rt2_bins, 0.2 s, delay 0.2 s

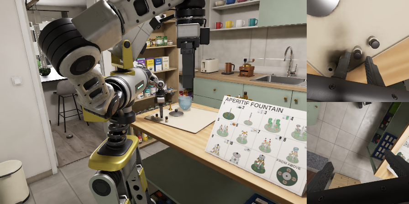R 330 -290 462, 0 0 -100, 0 100 0, 110. L 85 537 63, 0 0 -100, 22 -98 0, 32. Base. Camera 362 -798 555, -23 93 -29, 97 23 -5

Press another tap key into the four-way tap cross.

0 128 128 128 128 128 128 0 128 128 124 128 128 128 180 128 128 128
